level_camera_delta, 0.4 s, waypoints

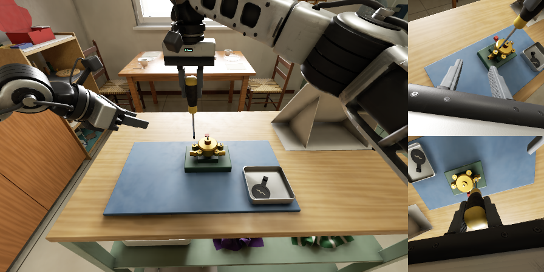R -32 195 406, 0 100 0, -100 0 3, 29. L -177 253 363, 49 67 55, 75 0 -66, 48. Base. Head -6 40. Camera 478, 0 65 76, 100 0 0

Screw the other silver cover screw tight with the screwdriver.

R499510500500412500490 L500500500 B500500500 E500500
